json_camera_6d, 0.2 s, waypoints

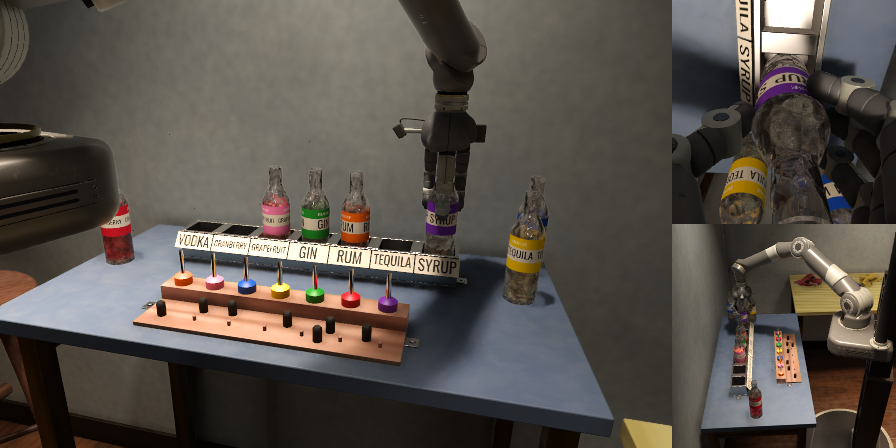R 207 -40 906, 0 94 34, 23 -33 92, 51, tips 0 -33 175, 30 25 176, 0 41 179, -30 27 177. Camera 406, 1 -95 -31
{"arm": {"position": [0.207, -0.040, 0.906], "rotation": [-0.973, -0.081, 0.215, 0.230, -0.326, 0.917], "gripper": 0.051, "thumb": [0.000, -0.033, 0.175], "index": [0.030, 0.025, 0.176], "middle": [0.000, 0.041, 0.179], "ring": [-0.030, 0.027, 0.177]}}

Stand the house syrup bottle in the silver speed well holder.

{"arm": {"position": [0.206, -0.020, 0.912], "rotation": [-0.973, -0.079, 0.216, 0.230, -0.329, 0.916], "gripper": 0.037, "thumb": [0.000, -0.013, 0.169], "index": [0.030, 0.021, 0.175], "middle": [0.000, 0.019, 0.174], "ring": [-0.030, 0.019, 0.175]}}
